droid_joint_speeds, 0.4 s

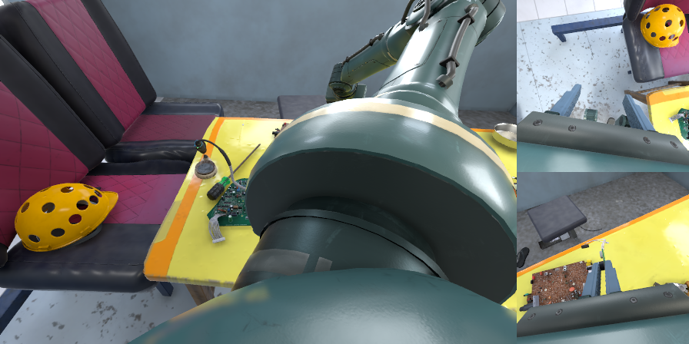R joints 26 111 -79 75 66 -36 84, 141 -866 774, -8 -71 -70, -98 -5 17, 10. L joints 120 44 -102 123 93 -82 78, 419 143 920, 35 0 -94, -1 -100 0, 76. Torso joints 234. Base. Head -62 44. Camera 68 -72 1166, 34 -64 -69, -88 -47 0

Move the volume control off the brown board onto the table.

[0.04, -0.16, -0.54, -0.20, -0.18, 0.45, 0.33, 1.00, 0.00, 0.00, 0.00, 0.00, 0.00, 0.00, 0.00, 0.31, 0.000, 0.000, 0.000, 0.000, 0.00, 0.00]
